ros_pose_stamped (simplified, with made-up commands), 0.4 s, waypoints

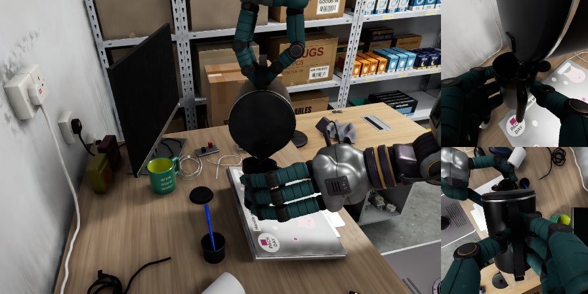R 750 -228 429, 17 16 -97, 90 -43 8, 0, tips 0 -11 228, 37 7 233, 0 11 234, -37 2 231. L 794 -91 205, 76 -48 -43, -62 -73 -29, 57, tips 0 45 231, 37 -40 234, 0 -41 234, -37 -38 234. Camera 987 419 682, -16 -82 -55, -98 22 -4
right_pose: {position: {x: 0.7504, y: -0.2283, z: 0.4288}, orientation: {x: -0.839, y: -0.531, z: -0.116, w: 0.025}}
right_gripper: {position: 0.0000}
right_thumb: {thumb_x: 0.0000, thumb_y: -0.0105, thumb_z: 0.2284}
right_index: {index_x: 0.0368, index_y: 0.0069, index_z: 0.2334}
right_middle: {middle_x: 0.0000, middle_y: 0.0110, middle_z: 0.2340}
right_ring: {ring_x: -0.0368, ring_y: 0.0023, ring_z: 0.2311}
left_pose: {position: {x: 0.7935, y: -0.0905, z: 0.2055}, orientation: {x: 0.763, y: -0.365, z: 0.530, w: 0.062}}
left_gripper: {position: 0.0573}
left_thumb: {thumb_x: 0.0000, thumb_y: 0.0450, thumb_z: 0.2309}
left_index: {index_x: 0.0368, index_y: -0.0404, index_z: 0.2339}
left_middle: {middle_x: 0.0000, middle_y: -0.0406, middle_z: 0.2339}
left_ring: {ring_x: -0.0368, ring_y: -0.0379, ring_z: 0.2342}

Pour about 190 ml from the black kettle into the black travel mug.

right_pose: {position: {x: 0.7496, y: -0.2287, z: 0.4327}, orientation: {x: -0.839, y: -0.532, z: -0.110, w: 0.021}}
right_thumb: {thumb_x: 0.0000, thumb_y: 0.0175, thumb_z: 0.2125}
right_index: {index_x: 0.0369, index_y: -0.0062, index_z: 0.2273}
right_middle: {middle_x: 0.0000, middle_y: -0.0092, middle_z: 0.2255}
right_ring: {ring_x: -0.0369, ring_y: -0.0116, ring_z: 0.2231}
left_pose: {position: {x: 0.7931, y: -0.0904, z: 0.2064}, orientation: {x: 0.763, y: -0.364, z: 0.531, w: 0.062}}
left_gripper: {position: 0.0425}
left_thumb: {thumb_x: 0.0000, thumb_y: 0.0075, thumb_z: 0.2172}
left_index: {index_x: 0.0369, index_y: -0.0226, index_z: 0.2286}
left_middle: {middle_x: 0.0000, middle_y: -0.0199, middle_z: 0.2282}
left_ring: {ring_x: -0.0369, ring_y: -0.0186, ring_z: 0.2282}
